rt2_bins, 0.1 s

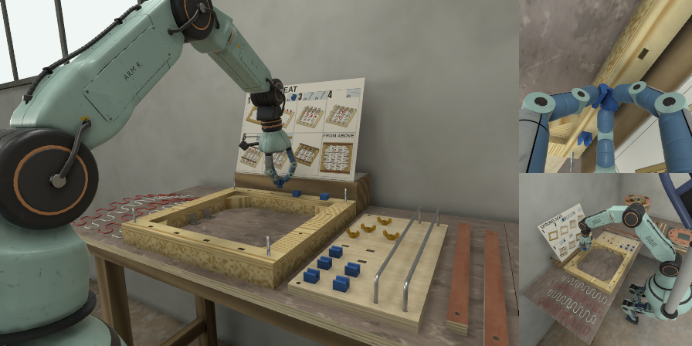R 611 31 91, 18 -1 -98, 98 -1 18, 19, tips 0 -16 145, 15 9 145, -16 9 145. Base. Camera -200 -458 283, 81 56 -18, 56 -83 -4

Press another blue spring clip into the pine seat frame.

0 136 139 125 128 128 128 248 128 128 128 128 128 128 128 128 128 128 128 128
